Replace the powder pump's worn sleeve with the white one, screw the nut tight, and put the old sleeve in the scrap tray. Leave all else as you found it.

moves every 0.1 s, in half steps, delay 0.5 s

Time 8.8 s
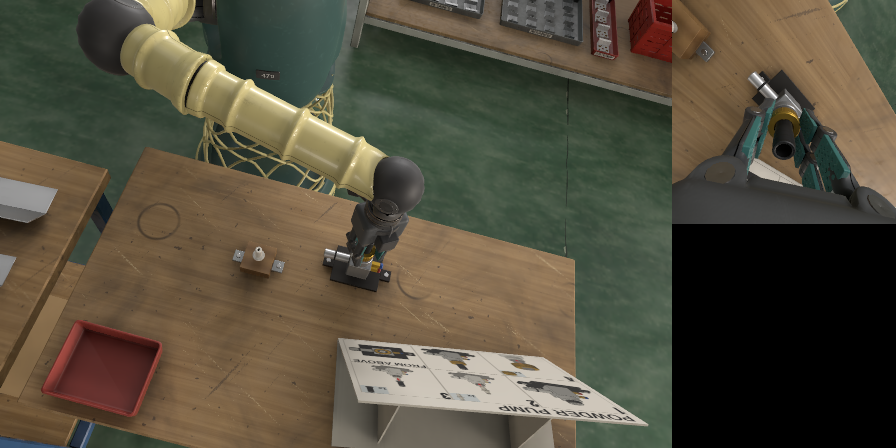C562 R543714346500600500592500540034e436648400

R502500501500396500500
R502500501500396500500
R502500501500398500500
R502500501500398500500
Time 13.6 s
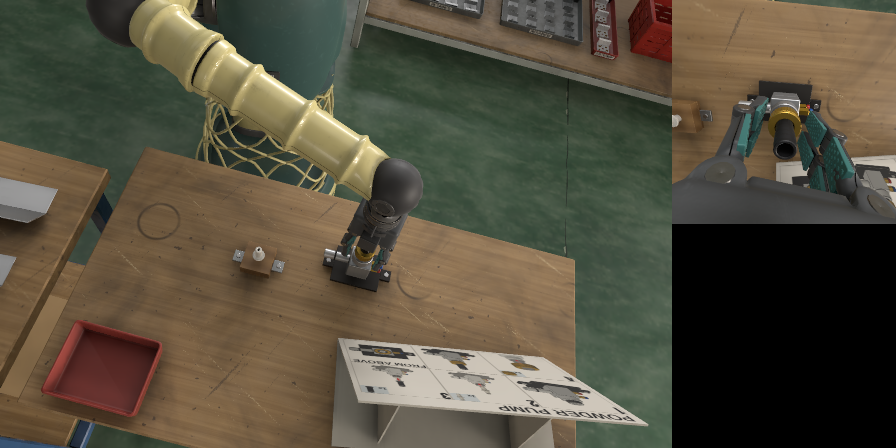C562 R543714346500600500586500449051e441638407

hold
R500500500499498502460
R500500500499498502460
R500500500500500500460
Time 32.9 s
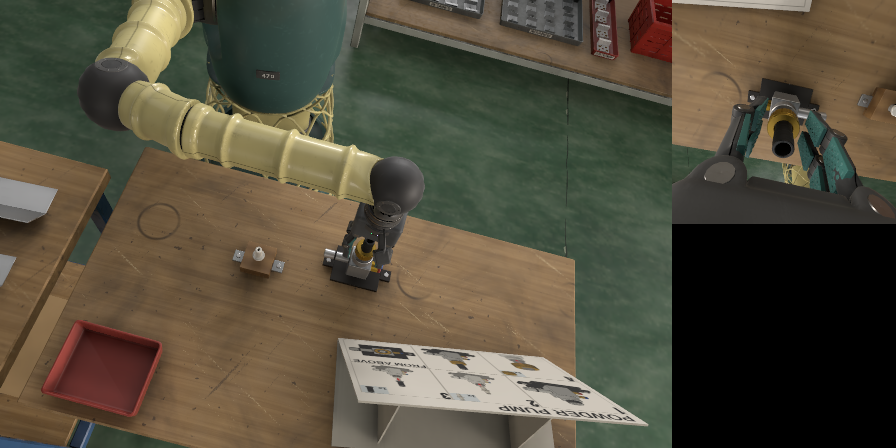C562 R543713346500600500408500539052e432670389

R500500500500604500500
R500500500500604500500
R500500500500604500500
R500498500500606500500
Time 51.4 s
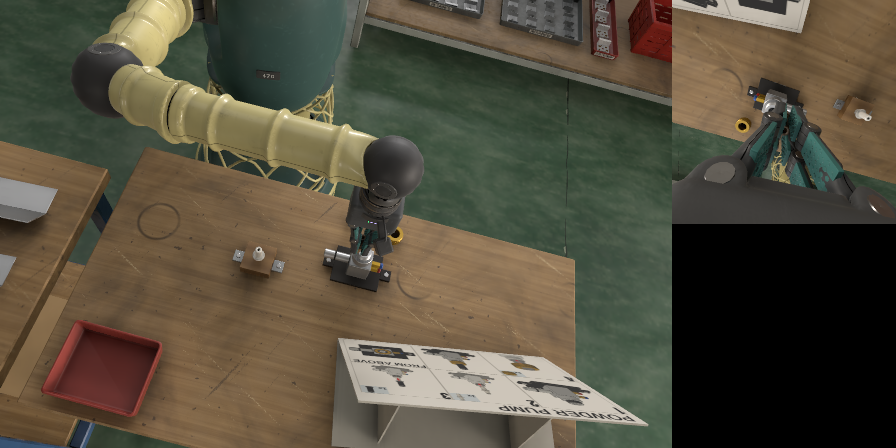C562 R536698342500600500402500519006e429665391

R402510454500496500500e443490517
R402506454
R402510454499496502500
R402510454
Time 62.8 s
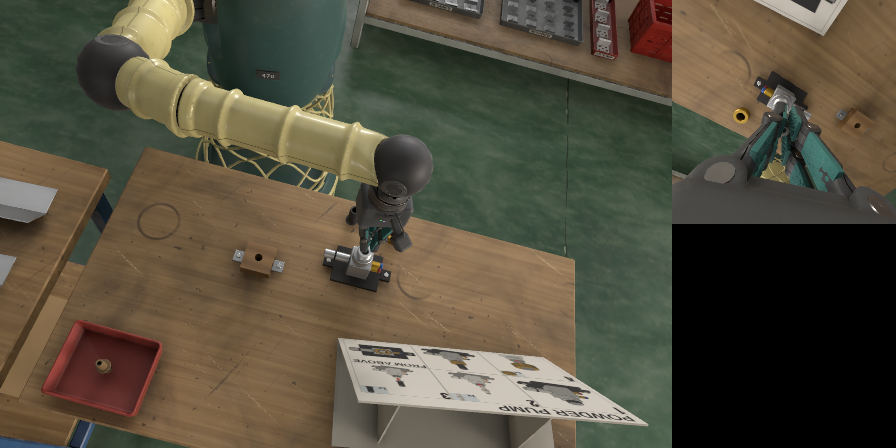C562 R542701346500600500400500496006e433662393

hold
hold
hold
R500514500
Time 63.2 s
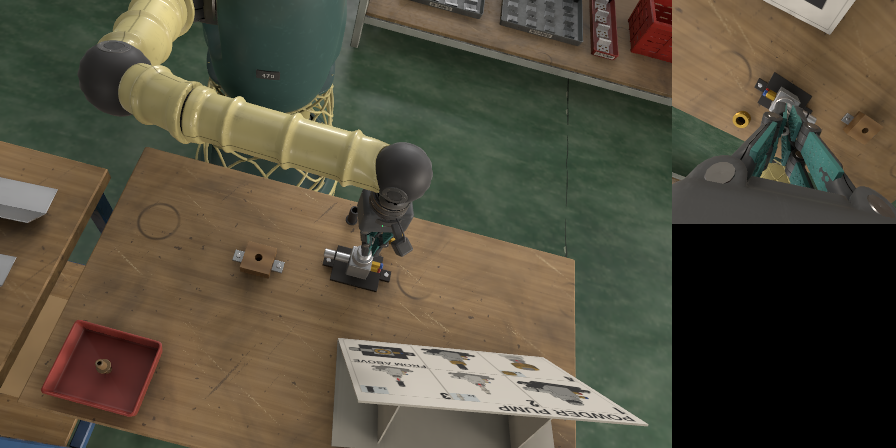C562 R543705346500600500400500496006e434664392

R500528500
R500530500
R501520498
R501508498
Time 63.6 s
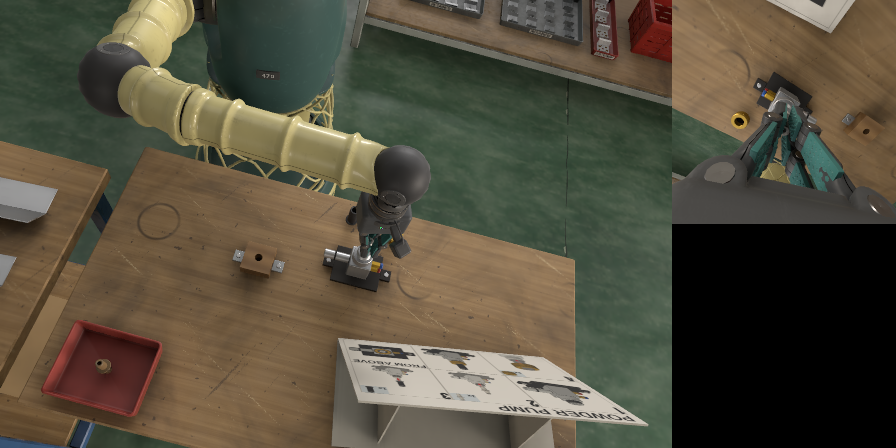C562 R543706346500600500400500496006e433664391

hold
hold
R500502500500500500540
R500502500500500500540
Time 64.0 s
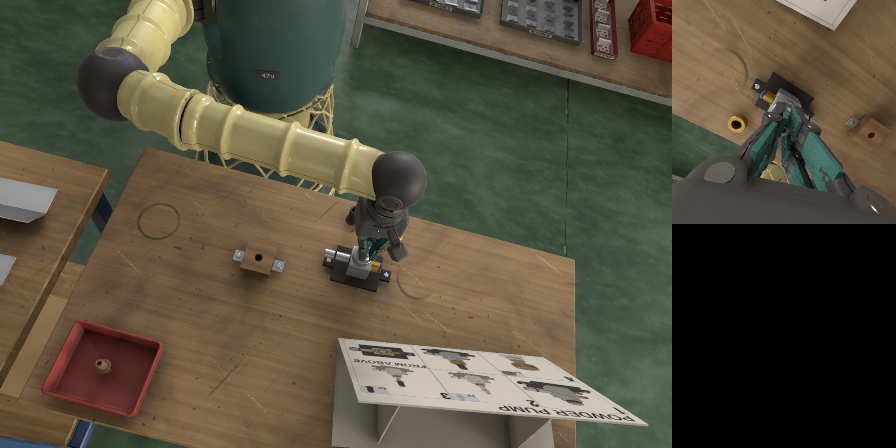C562 R543711346500600500400500496006e432666391

R501502498500500500540
R500500500500500500525
hold
hold
R500488500
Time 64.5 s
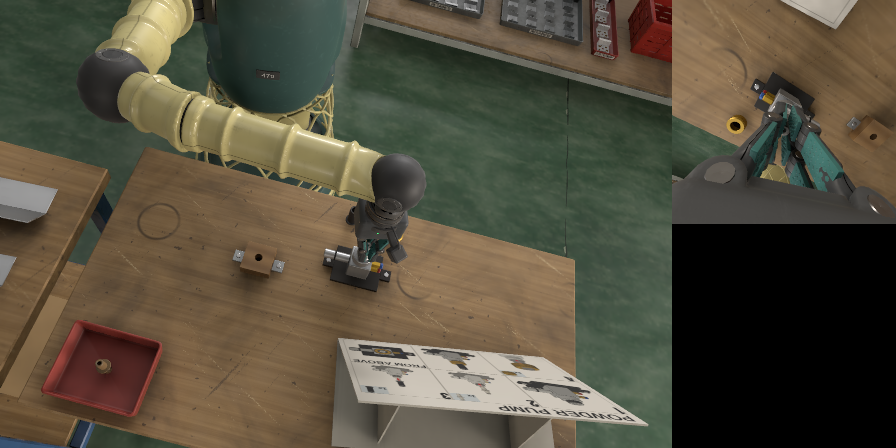C562 R543712346500600500400500496008e432667390

R500470500
R501456503
R502452505
R500462518
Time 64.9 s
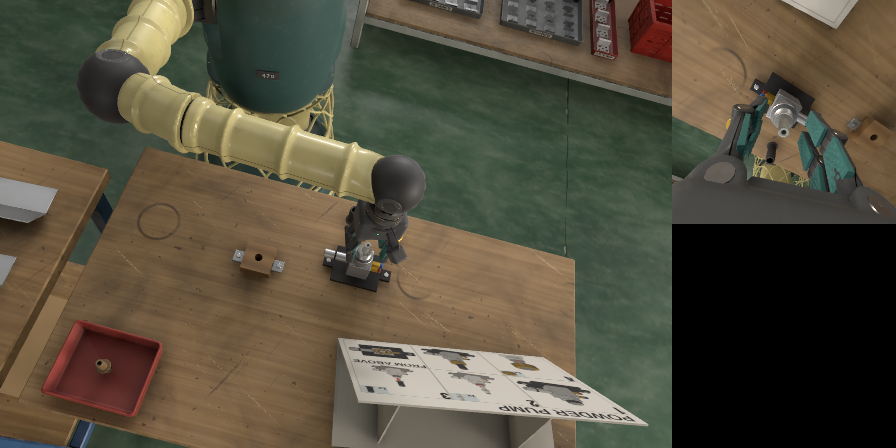C562 R543712346500600500400500496052e432667390

R497482539
R495502562
R493522579
R495538586
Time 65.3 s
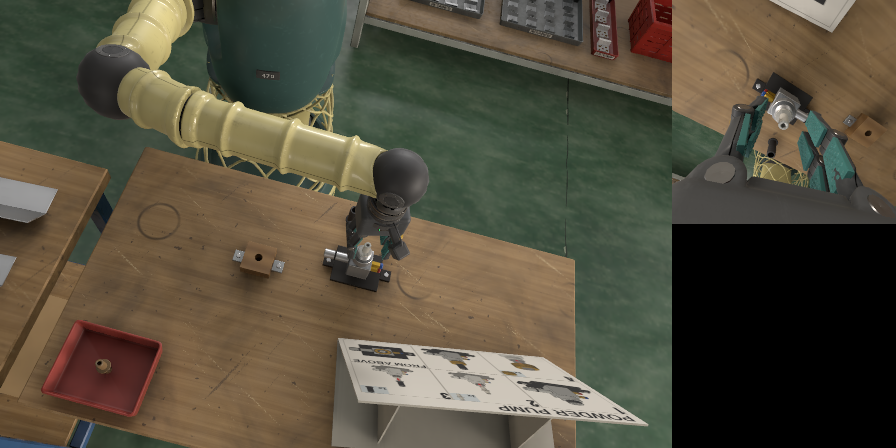C562 R543706346500600500400500496052e433665391

R494550582e469516494
R495556566
R496558545
R499548526
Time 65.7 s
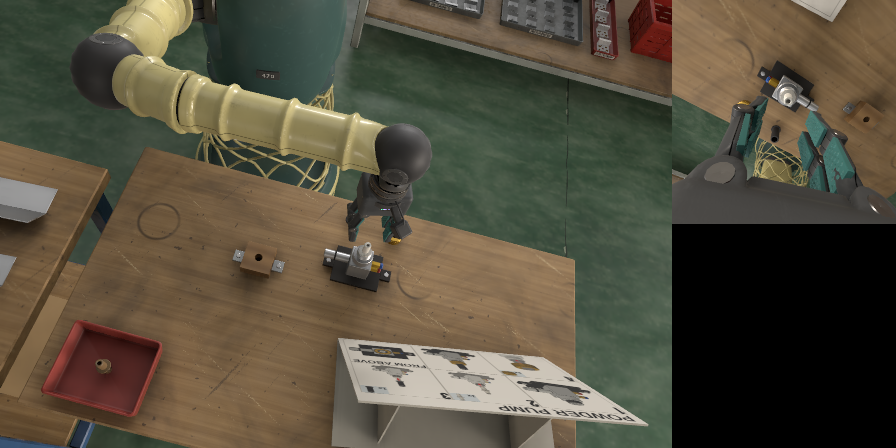C562 R542702354500600500400500496052e430661393

R499534511
R501520503
R501508503
hold
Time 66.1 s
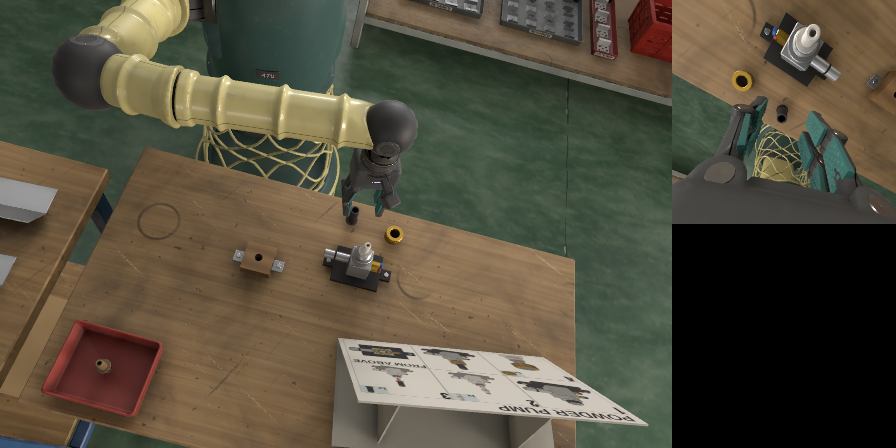C562 R541712371500600499400500496052e423663392

hold
hold
R498520499
R498540499
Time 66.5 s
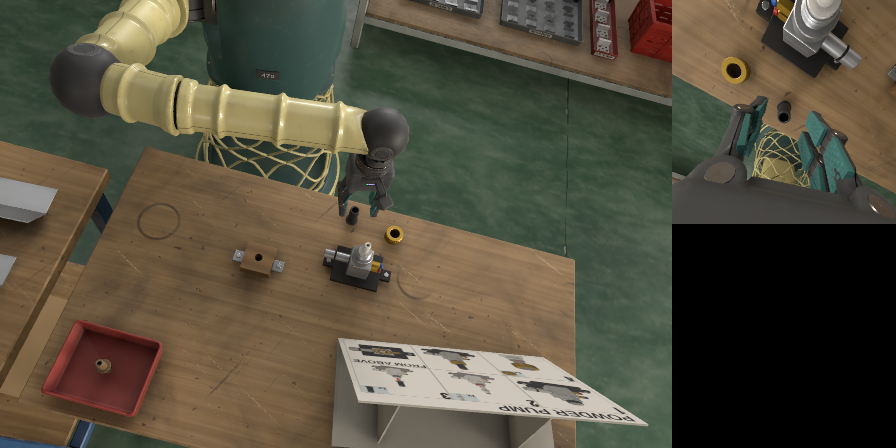C562 R541720374500600500400500496052e422666391

R499552497
R501554498
R502542501
R501526503
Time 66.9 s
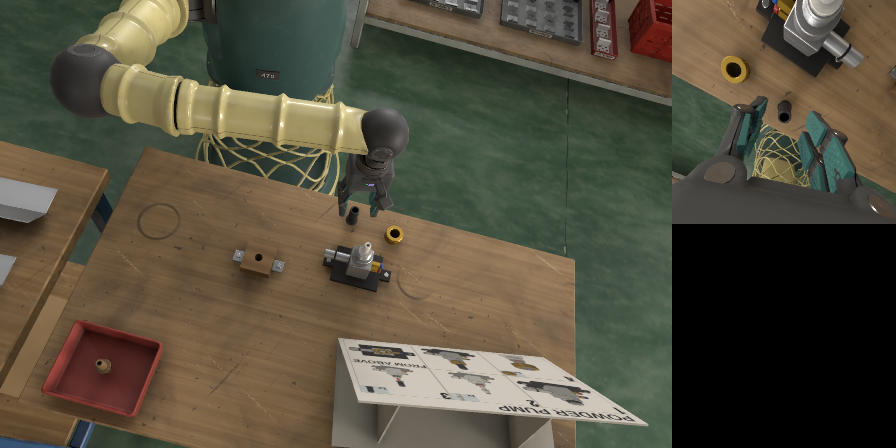C562 R541721374500600500400500496052e422666391

R499512502
hold
hold
R500500500500500500460
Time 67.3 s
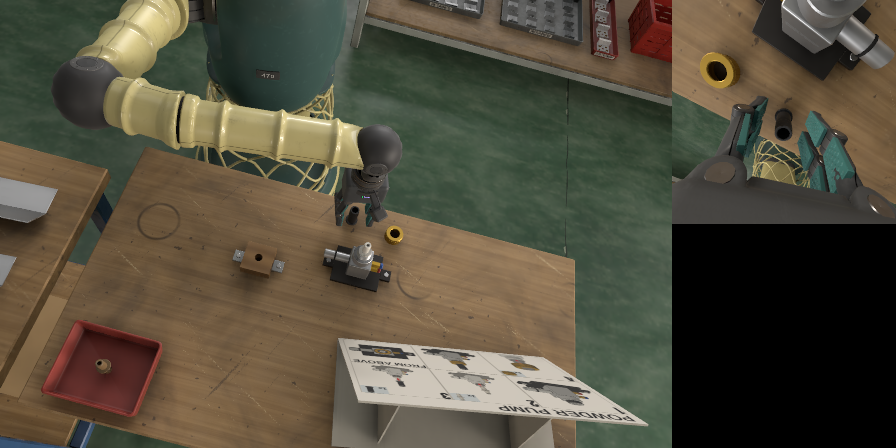C562 R541732374500600500400500496052e422671389

R500500500500500500460
R500500500500500500460
R502500501500500500476
hold
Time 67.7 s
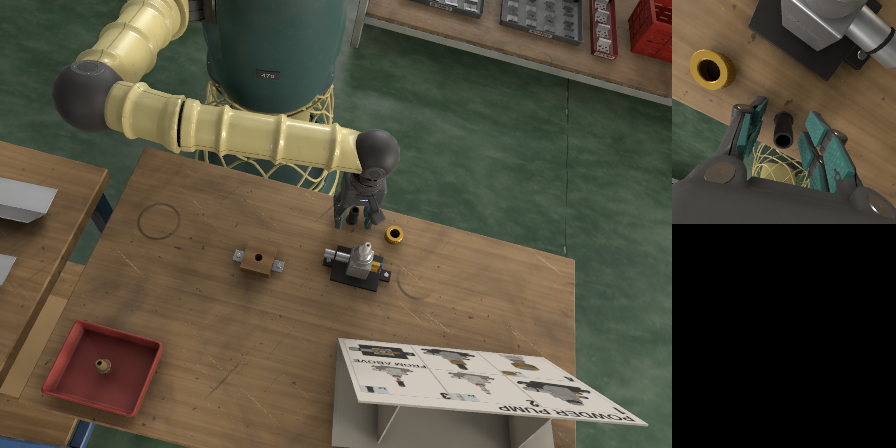C562 R541734374500600500400500496052e422673389

R500500500
hold
hold
hold
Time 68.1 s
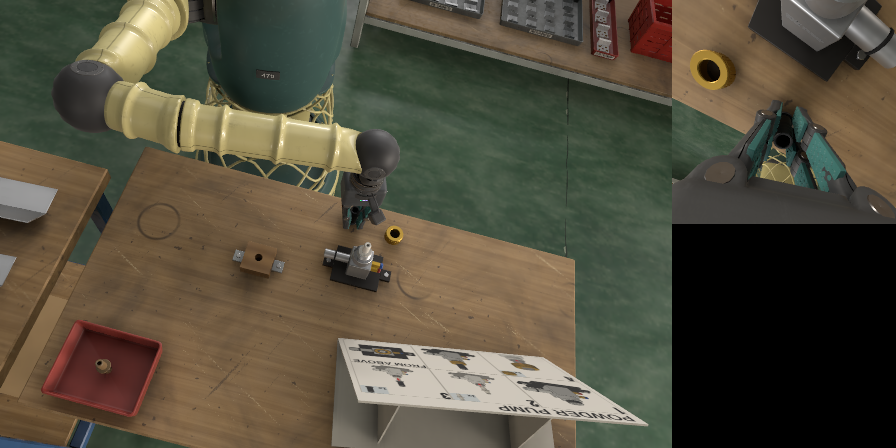C562 R541734374500600500400500496017e422673389

R500478500
R501454498
R502428490
R502412477
R504408460
R505414443
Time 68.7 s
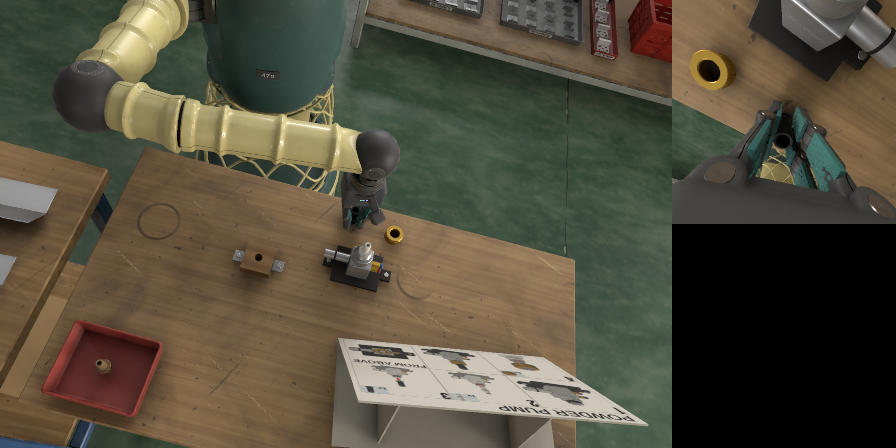C562 R541734374500600500400500496016e422673389

R508426428
R507438419
R506454423
R504472436
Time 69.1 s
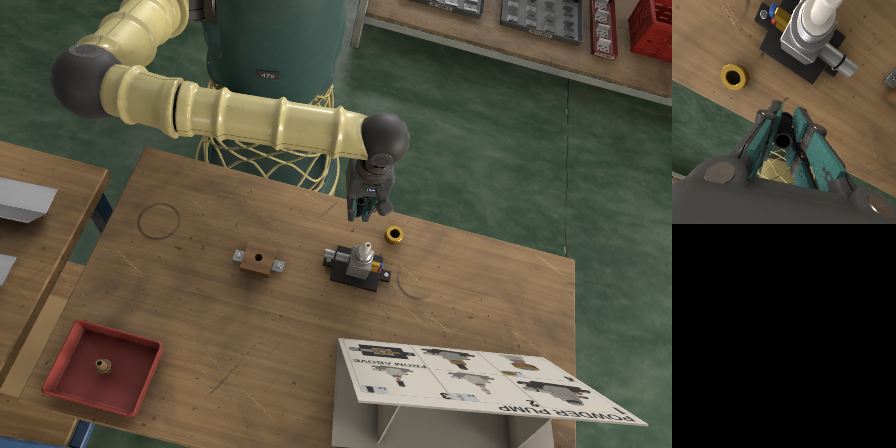C562 R541717370500600500400500496016e422666391

R504496455
R502516472
R500522487
R499520497
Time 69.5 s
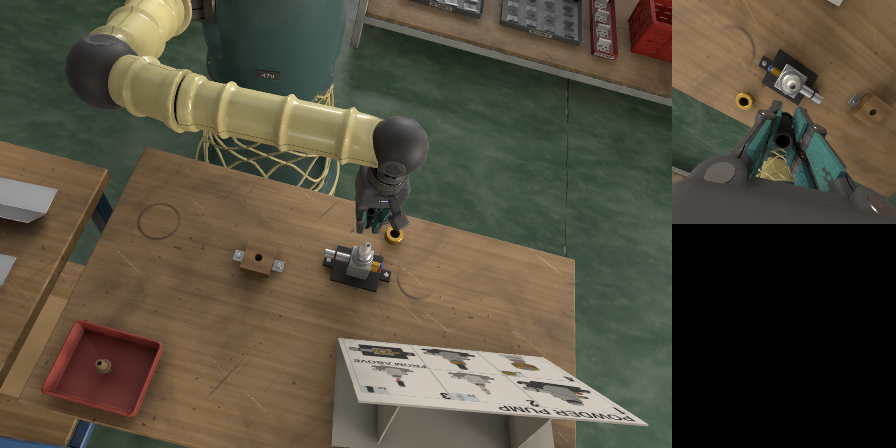C562 R542702354500600501400500496016e429662393

R502516501
R502514501
R500510500
hold
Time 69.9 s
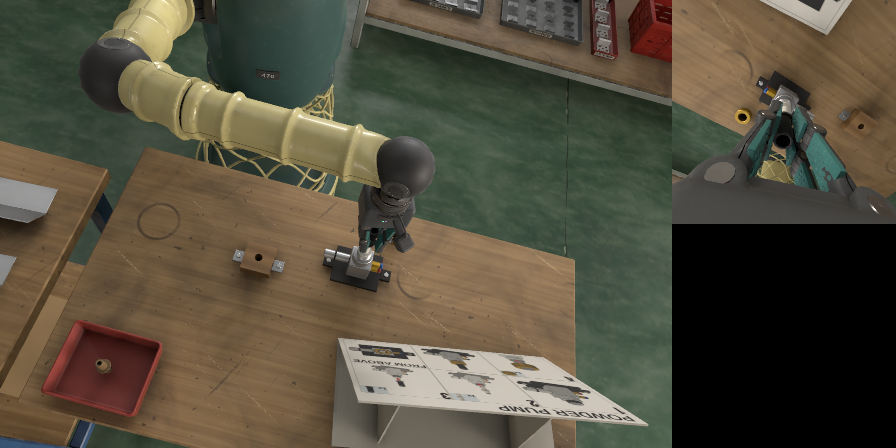C562 R543702346500600501400500496016e434663392

hold
hold
R500512500
R500526500
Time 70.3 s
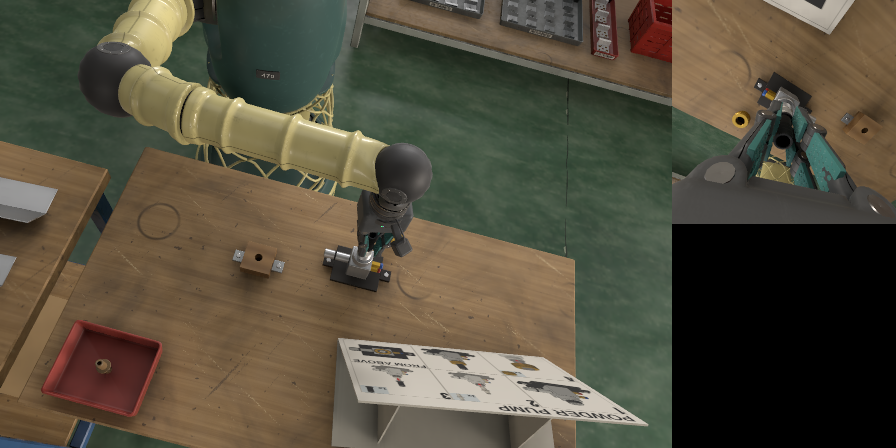C562 R543705346500600500400500496016e433664391

R500526500
R500518500
hold
hold
R500504500500500500535
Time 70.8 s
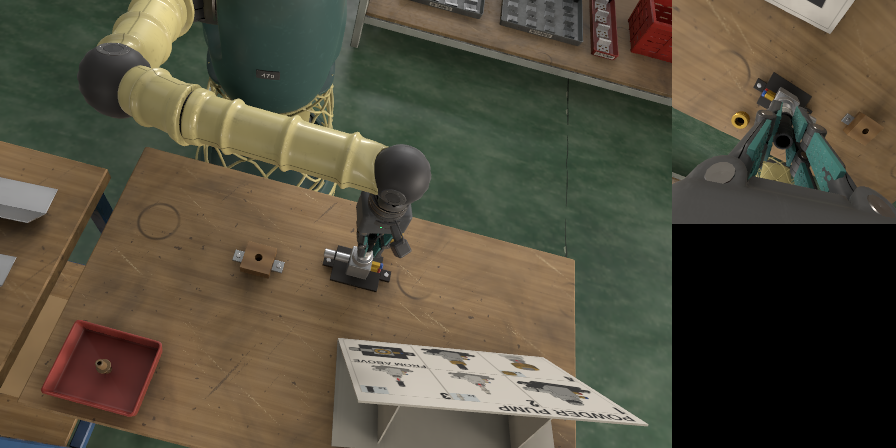C562 R543706346500600500400500496016e433665391

hold
hold
hold
R499494502
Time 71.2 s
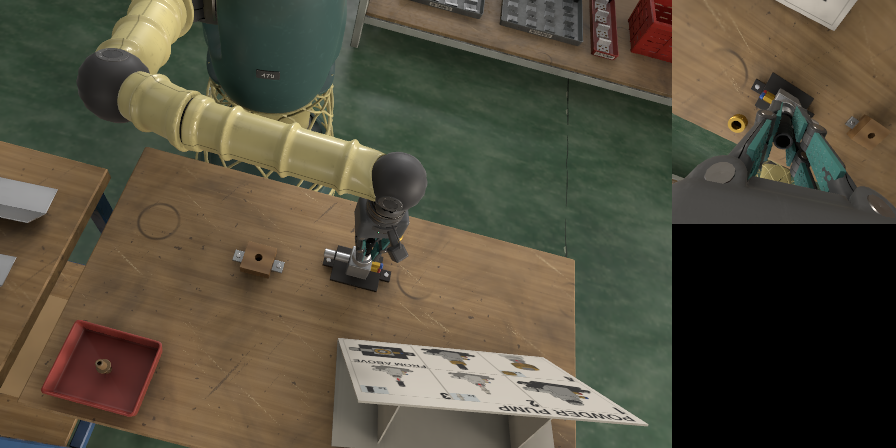C562 R543710346500600500400500496016e432667390

R500476500
R500456500
R501440503
R506434505
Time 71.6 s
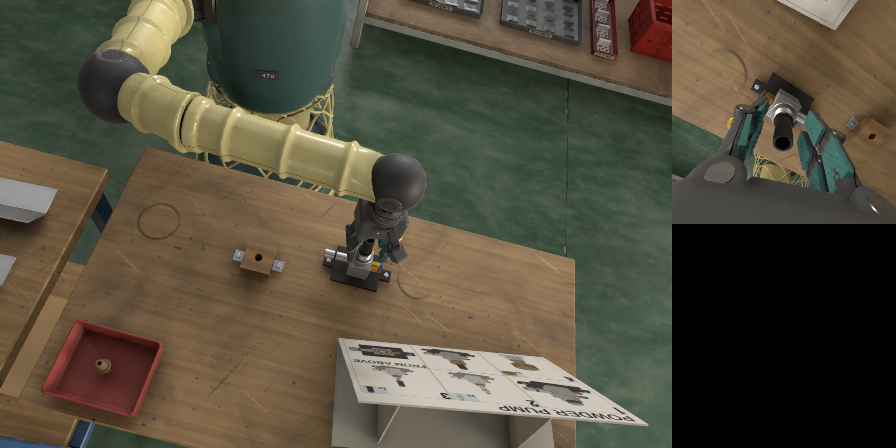C562 R543711346500600500400500496052e432667390

R520448518
R536468535
R555494553
R566514562
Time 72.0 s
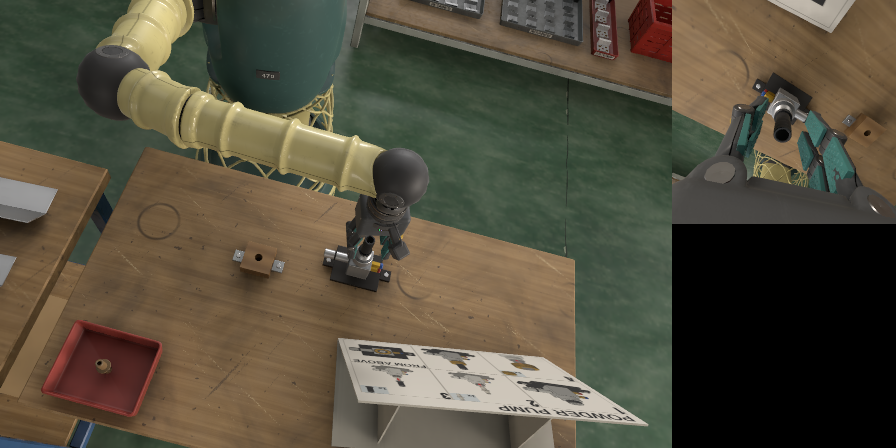C562 R543706346500600500400500496051e433665391

R565542560
R552568549
R535590534500500500500
R521598521
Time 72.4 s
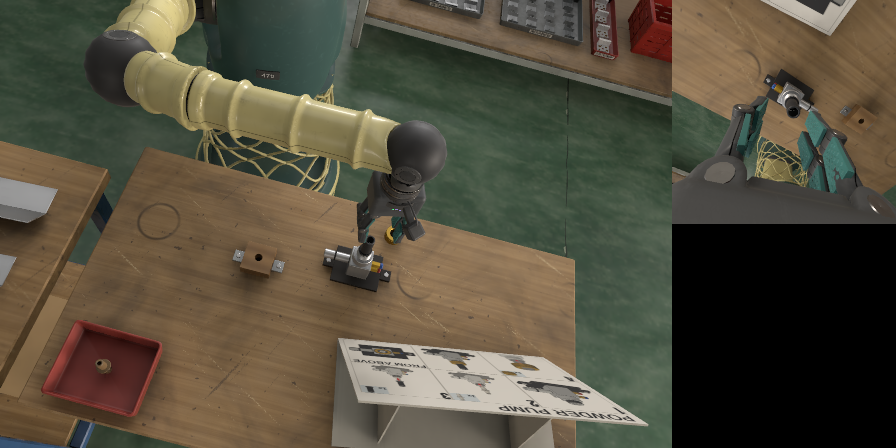C562 R547695350500600500400500496051e437659394

R512590512
R506574507
R501552503
R501534503
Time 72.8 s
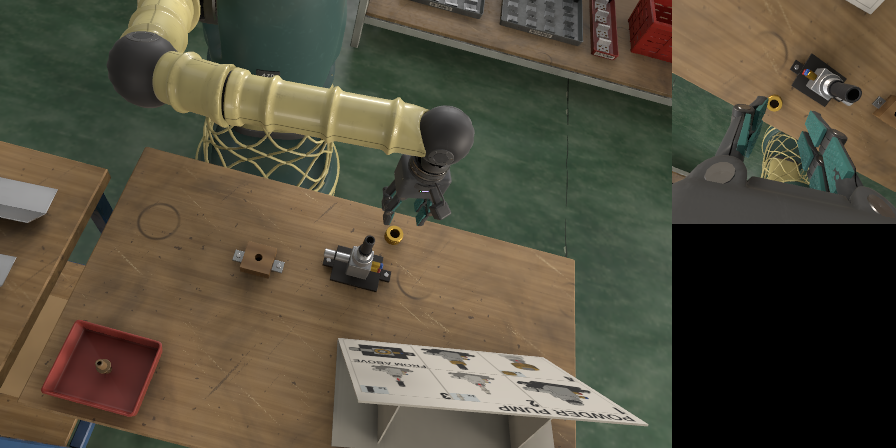C562 R560703362500600500400500496051e445661394

R500514500
R500504500
hold
hold
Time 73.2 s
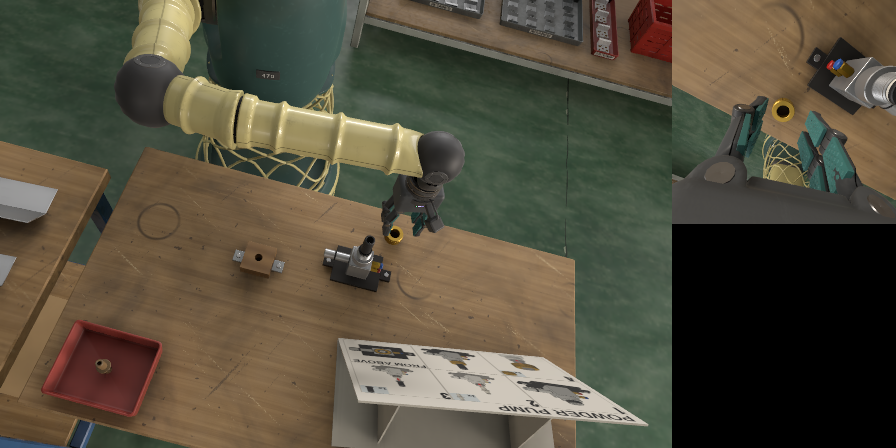C562 R564723365500600500400500496051e446669390

R500512500
R500524500
R500530500
R500530500
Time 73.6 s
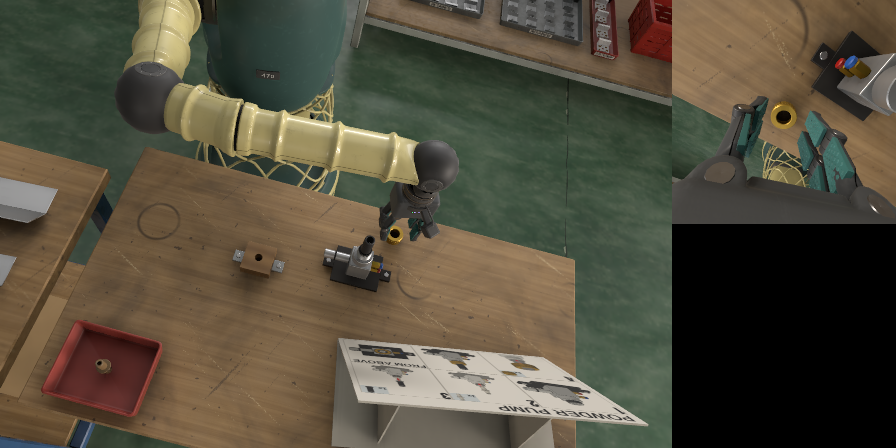C562 R564727365500600500400500496051e446671389

R500524500
R500516500
hold
hold
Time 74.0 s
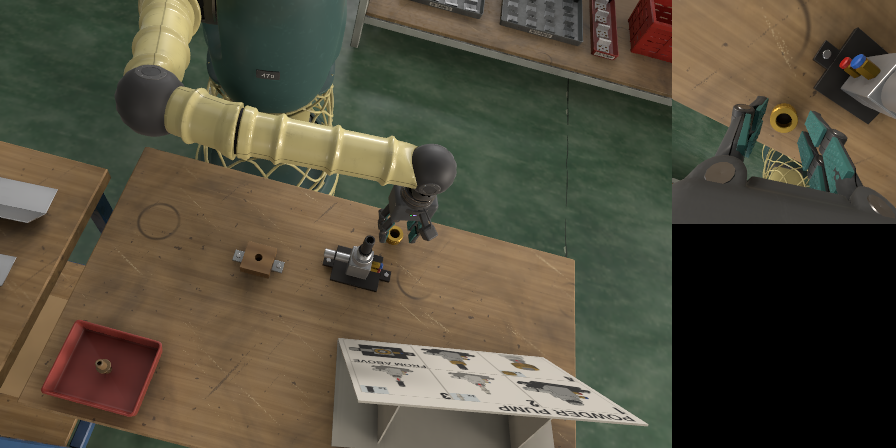C562 R564731365500600500400500496051e446672389

R500500500500500500460
R500500500500500500460
R500500500500500500460
R500500500500500500464
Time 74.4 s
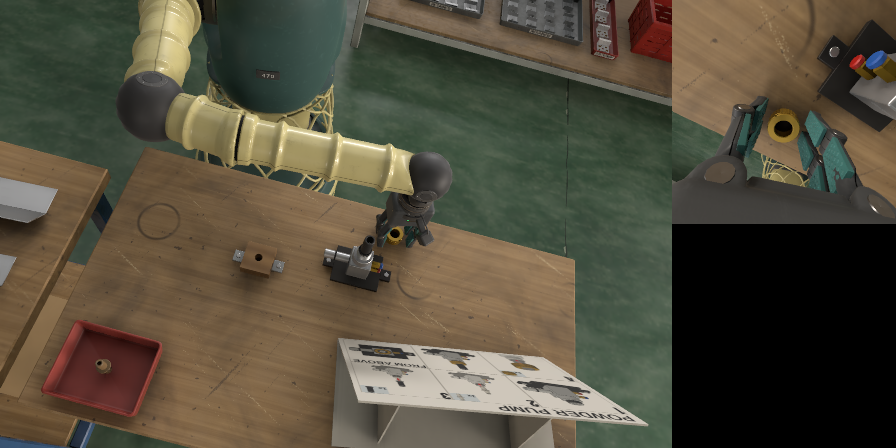C562 R564736365500600500400500496051e446675388

hold
hold
hold
hold
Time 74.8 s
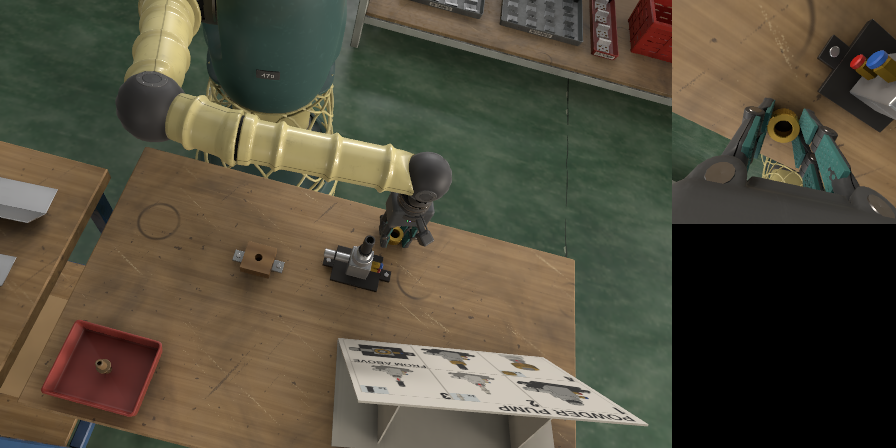C562 R564736365500600500400500496035e446675388

R500480500
R500458500
R498432499
R496414498
R493402492
R486400487
R477406478
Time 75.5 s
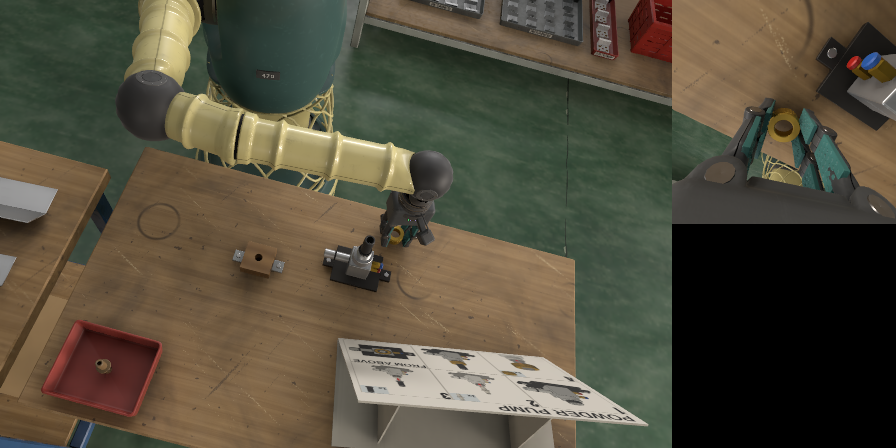C562 R564733365500600500400500496034e446674388

R468414469
R454432456
R445450447
R442472446
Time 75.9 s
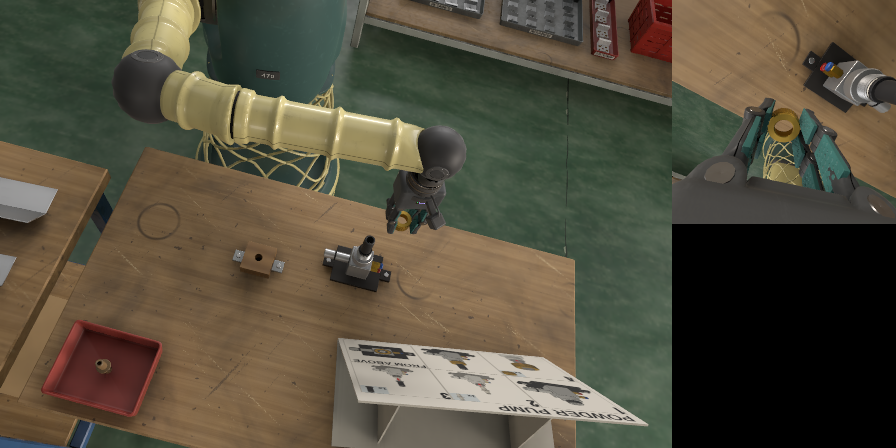C562 R562714364500600500400500496034e446666391

R448490451
R462510464
R477528478
R489534490
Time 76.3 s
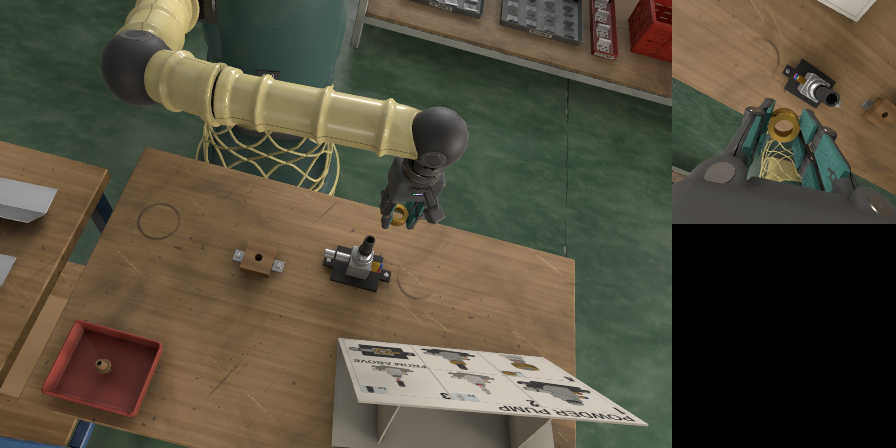C562 R554697356500600500400500496034e442659394

R496532498
R500526500
R502518501
R502514501
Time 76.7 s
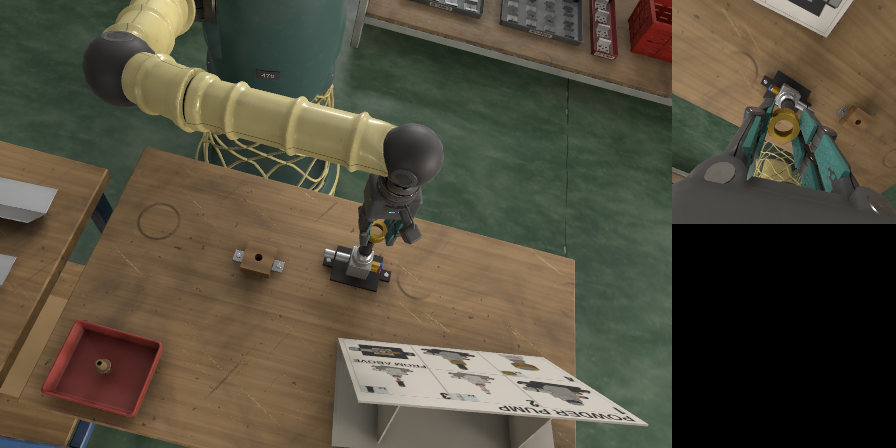C562 R544696347500600500400500496034e436660393

R499512502
R500508500
R500502500
hold
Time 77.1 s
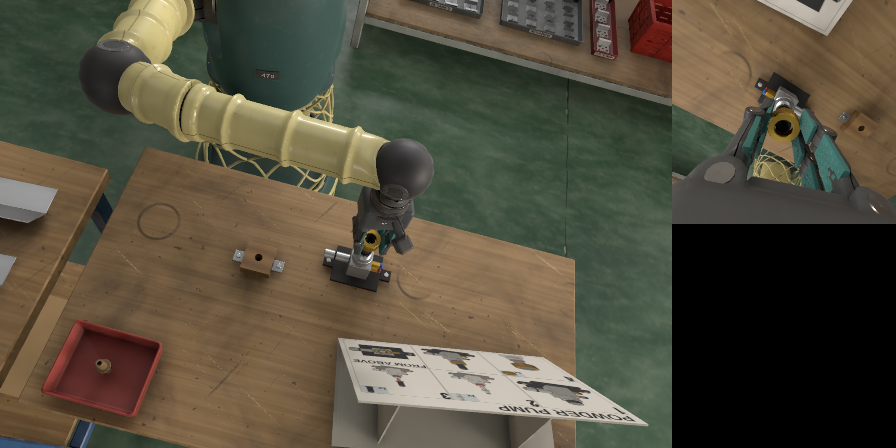C562 R543703346500600500400500496034e434663392

hold
R500514500
R500528500
R500532500
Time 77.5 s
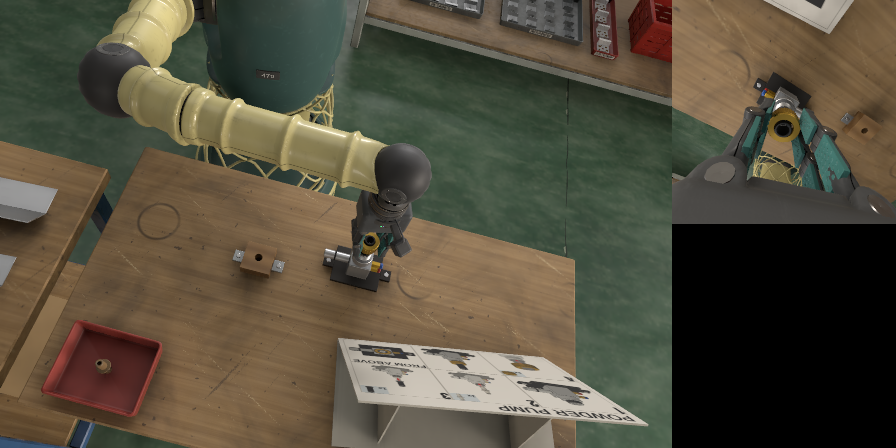C562 R543705346500600500400500496034e433664391

R500524500
R499518502
R500514500
R500508500
hold
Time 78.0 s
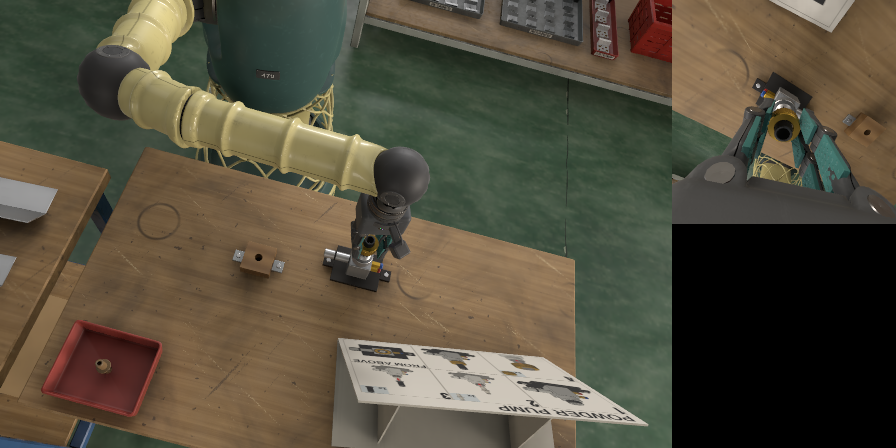C562 R543708346500600500400500496034e433666391

hold
R500502500500544500500
R500502500500588500500
R500502500500602500500
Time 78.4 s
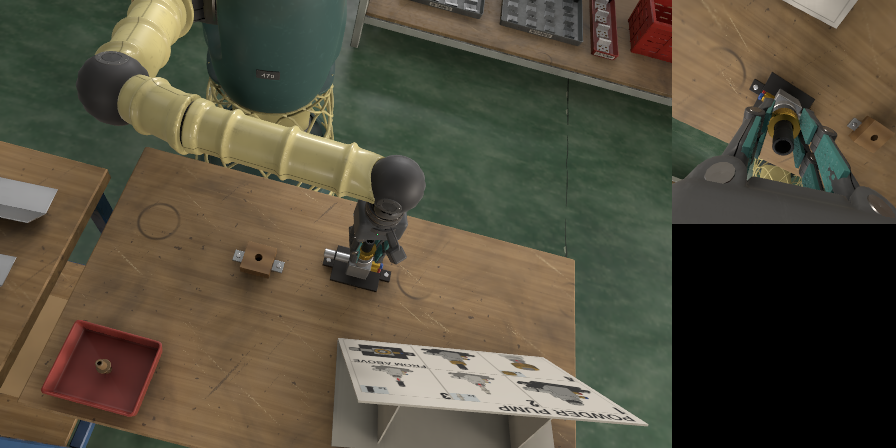C562 R543713346500600500400500496034e432668390

R500502500500602500500
R500502500500602500500
R500502500500602500500
R500502500500604500500
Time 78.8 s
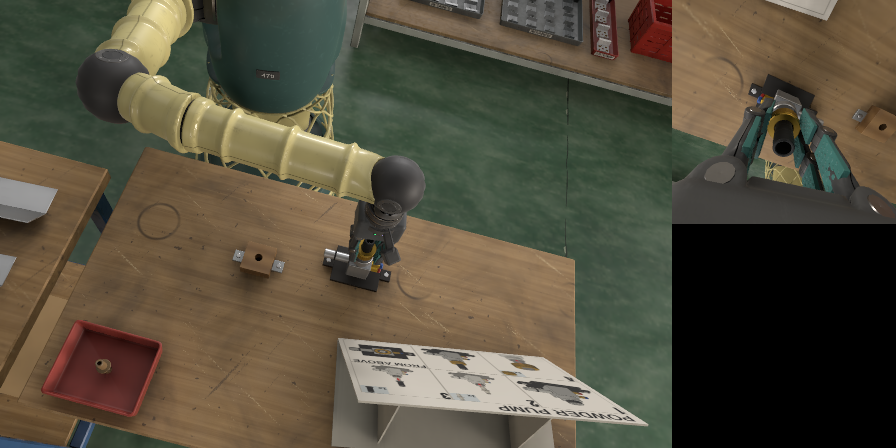C562 R543713346500600500402500519034e432667390

R501502498500604500500
R501502498500602500500
R501502498500604500500
R499502497500604500500
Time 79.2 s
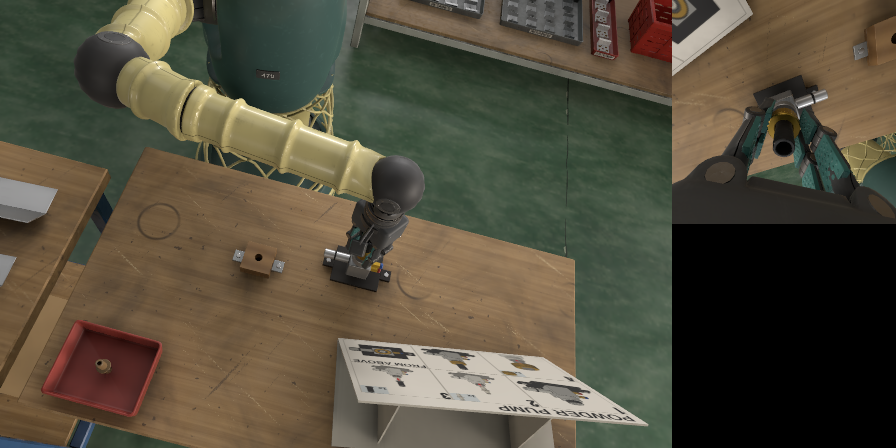C562 R543713346500600500444500583034e433661393

R499502497500602500500
R499502497500604500500
R499502497500604500500
R499502497500602500500
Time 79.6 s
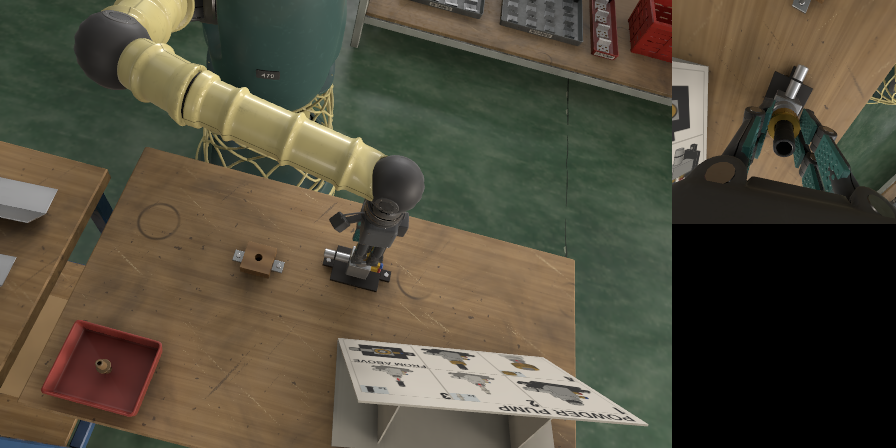C562 R543713346500600500520500598034e434654397

R500502496500602500500e524460529
R500502496500604500500
R498502495500604500500
R497502496500604500500
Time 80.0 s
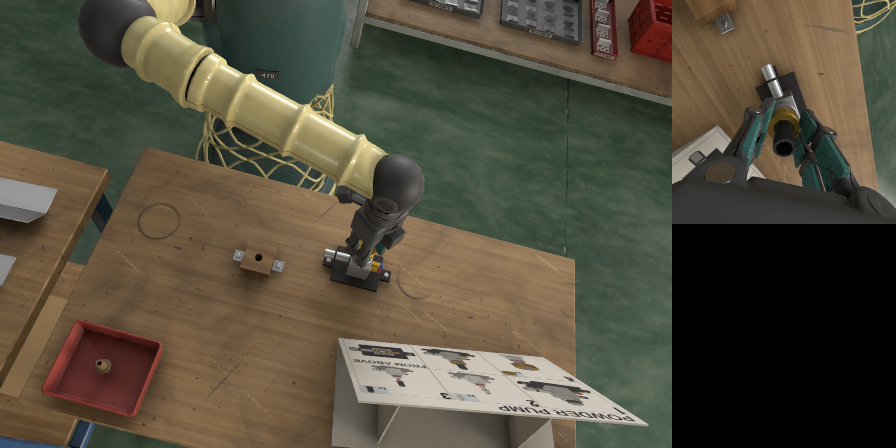C562 R543713346500600500584500555034e437646401

R497502496499602502500
R497502496499602502500
R497502496499602502500
R497502496499604502500e546464542
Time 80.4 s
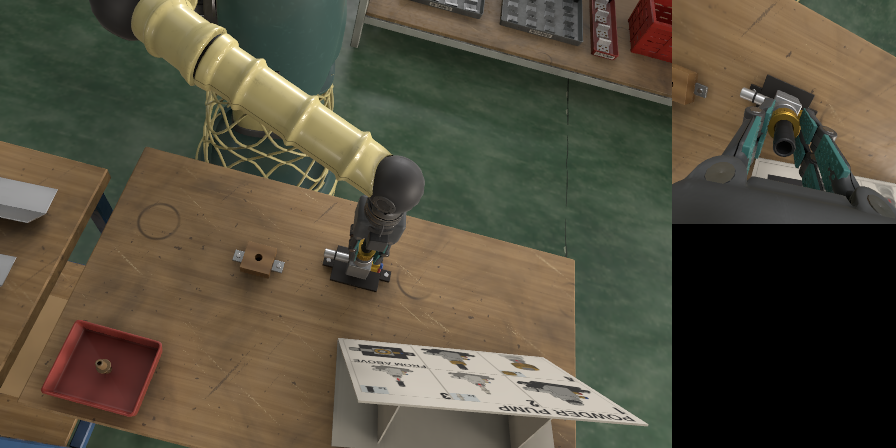C562 R543713346500600500598500479034e441638407

R495502496501596503500
R495500496501560503500
hold
hold
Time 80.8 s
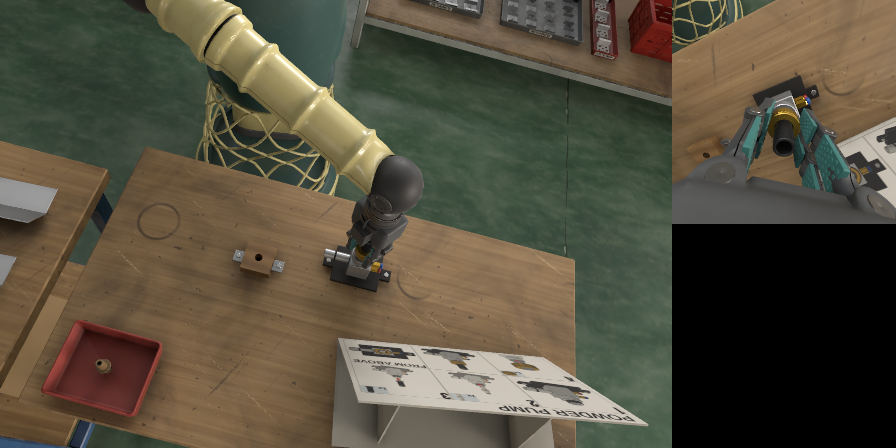C562 R543713346501600500554500416034e447630414

R495500496499500502500
hold
hold
R495502496499498502517
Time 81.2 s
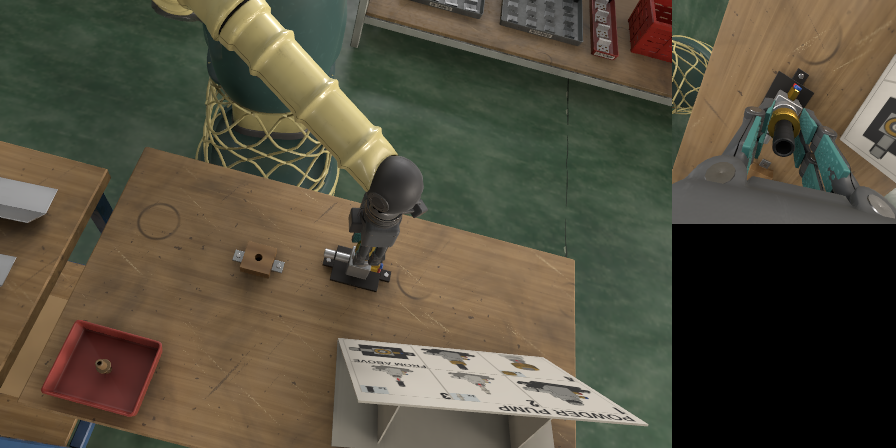C562 R543713346501600500501500400034e454624421

hold
R499500497
hold
R505500504499492502500
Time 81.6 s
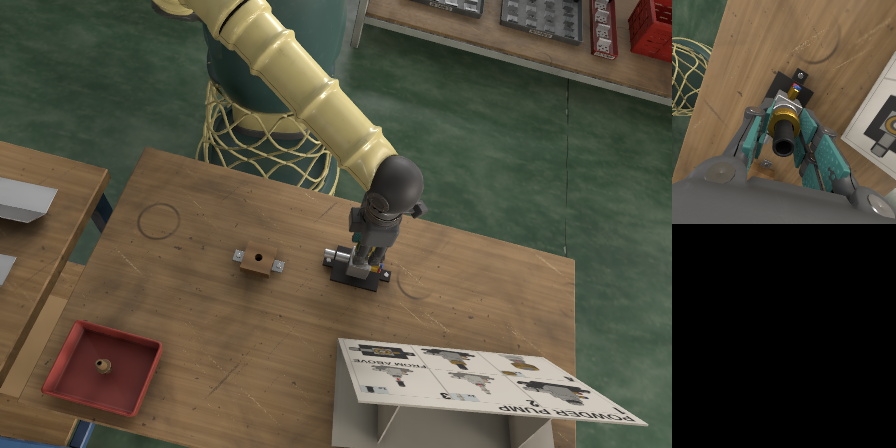C562 R543713346501600500501500400034e455624422

R503502504502454501500e453538453
R502500501502416501500e426564427
R494500493500400500500
R500498500500394500500
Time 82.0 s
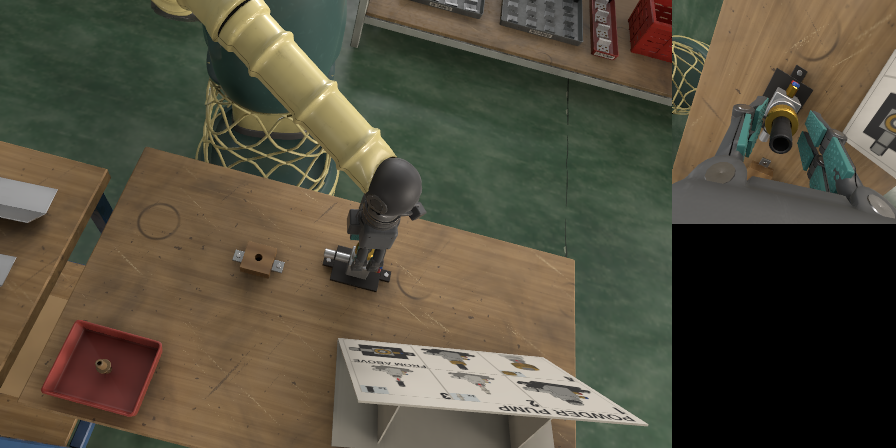C562 R543713345500600500501500400052e455624422

R503498504500394500500
R498502499501396498500
R498502499501394498500
R501500503500396500500
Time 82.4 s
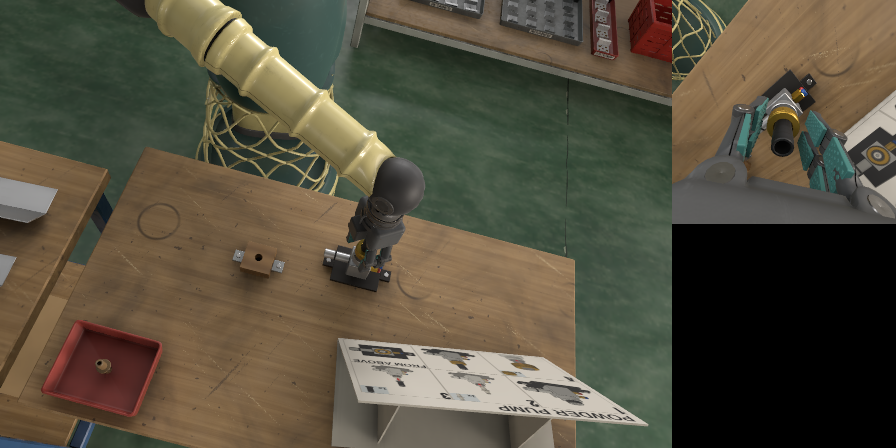C562 R543714345500600500543500410051e447631413

R501500503500404500500
R500500500500410500500e490526484
R500500500500408500500e494516490
R502498501500402500500
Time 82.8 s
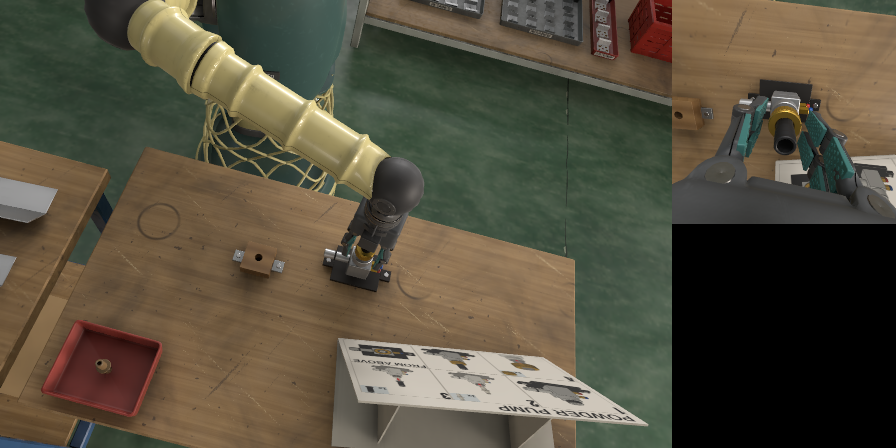C562 R543713346500600500595500469051e440640405

R502500501500396500500
R498502499500394500500
R500500500500396500500
R502498501500394500500
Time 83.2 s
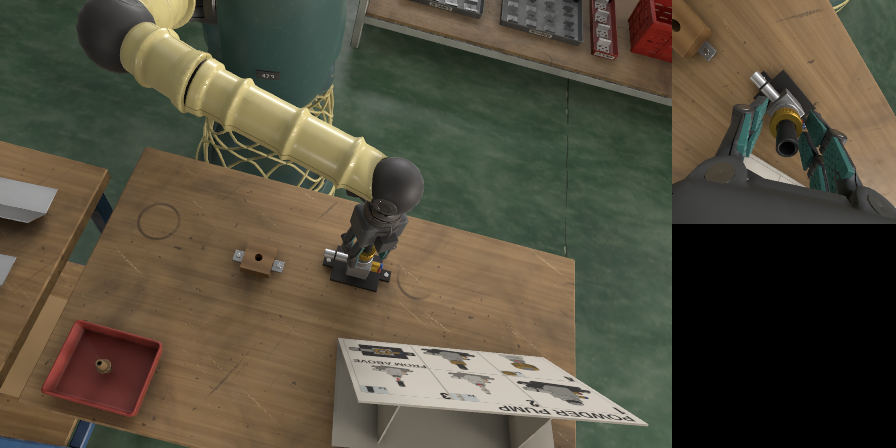C562 R543713346500600500591500541052e436648400

R502500501500396500500
R500500500500396500500
R499500502500394500500
R502500501500394500500
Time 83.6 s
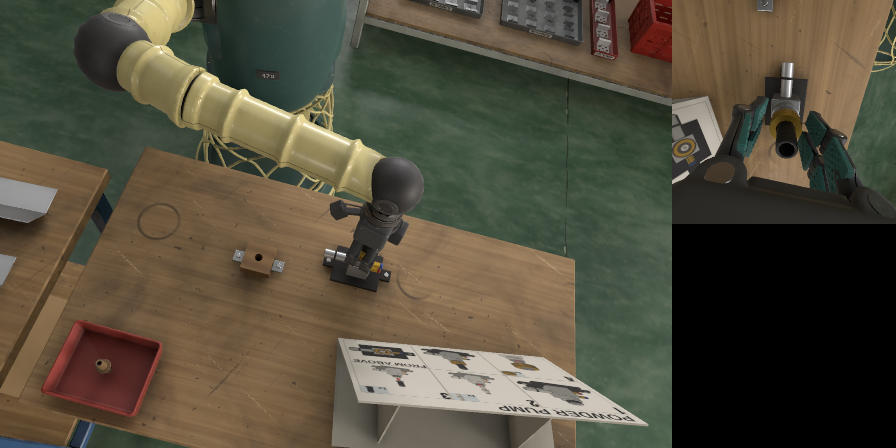C562 R543713346500600500535500594051e434654396

R500500500500396500500
R502500501500396500500
R500500500500396500500
R502500501500398500500
